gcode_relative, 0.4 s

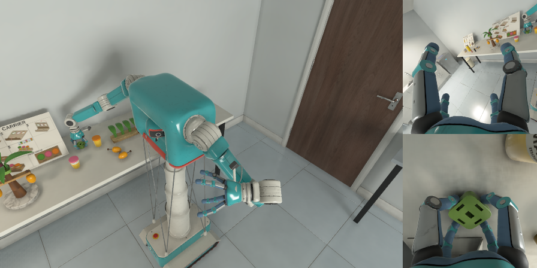R 351 -659 13, 1 0 -100, 72 70 0, 52, tips 0 -33 123, 33 0 123, 0 33 123, -33 0 123. L 188 468 522, 72 -69 -14, -66 -73 21, 126, tips 0 73 123, 73 0 123, 0 -73 123, -73 0 123. Base. Camera 504 833 1163, -50 -59 -64, -78 63 2

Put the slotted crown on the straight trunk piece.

T1 G91 G1 X-5.0 Y-1.7 Z46.3 A-0.7 B-0.3 C-2.0 S37.9
